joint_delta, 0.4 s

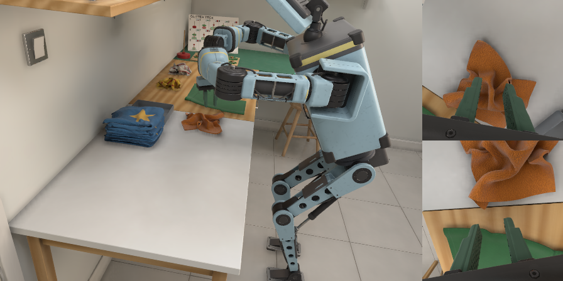R joints 128 31 -98 98 101 -88 -32, 501 -135 151, -9 -1 -100, 99 13 -9, 31. L joints 120 17 -90 92 96 -90 9, 491 27 140, -8 -3 -100, 91 41 -9, 30. Torso joints 370. Base. Camera 334 1333 691, 9 -87 -49, -98 -15 9

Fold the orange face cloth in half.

R458395487270484512369500 L471440493310476508376500 B500500500
